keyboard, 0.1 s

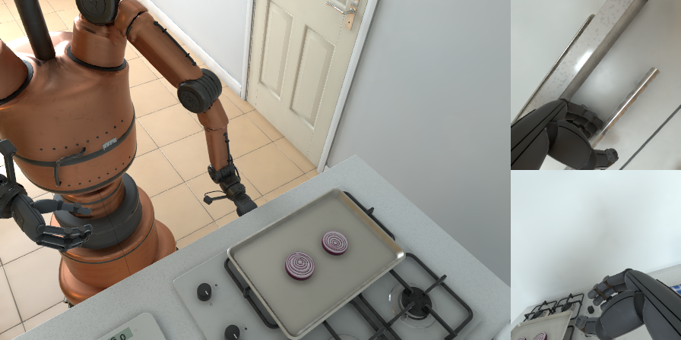R -246 594 392, 91 32 28, 30 -2 -95, 26, tips 13 20 104, 18 59 105, 3 58 105, -10 60 102. L 81 1038 678, 37 78 -51, -46 63 62, 35, tips 12 -16 104, 18 -63 105, 3 -63 105, -10 -64 102. Camera 1839, 6 74 67, 100 -9 0

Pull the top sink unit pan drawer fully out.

-
